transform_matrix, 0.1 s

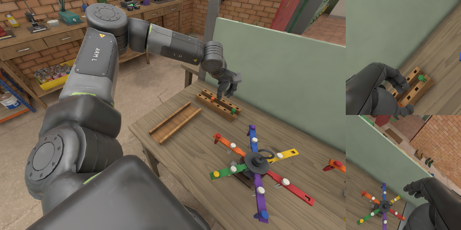R 416 -286 510, 0 0 -100, 100 0 0, 96, tips 15 -12 123, 21 106 124, 4 106 125, -13 107 122, -28 104 102. L 542 233 178, -1 0 -100, -96 27 1, 27, tips 15 -26 124, 24 -67 125, 6 -68 125, -10 -40 66, -21 -39 60. Base. Head 45 48. Camera 58 56 590, 46 47 -75, 71 -71 -2
right matrix: 0.001 1.000 0.002 0.416 1.000 -0.001 -0.002 -0.286 -0.002 0.002 -1.000 0.510; gripper: 0.096; thumb: 0.015 -0.012 0.123; index: 0.021 0.106 0.124; middle: 0.004 0.106 0.125; ring: -0.013 0.107 0.122; little: -0.028 0.104 0.102
left matrix: -0.270 -0.963 -0.010 0.542 -0.963 0.270 -0.002 0.233 0.005 0.009 -1.000 0.178; gripper: 0.027; thumb: 0.015 -0.026 0.124; index: 0.024 -0.067 0.125; middle: 0.006 -0.068 0.125; ring: -0.010 -0.040 0.066; little: -0.021 -0.039 0.060
base: 0.000 0.000 0.000
head: 0.786 0.839

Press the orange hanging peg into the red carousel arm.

right matrix: 0.001 1.000 0.001 0.416 1.000 -0.001 -0.002 -0.286 -0.002 0.001 -1.000 0.510
left matrix: -0.138 -0.990 -0.003 0.575 -0.990 0.138 -0.002 0.270 0.002 0.003 -1.000 0.160; thumb: 0.015 -0.025 0.124; middle: 0.006 -0.069 0.125
head: 0.784 0.838
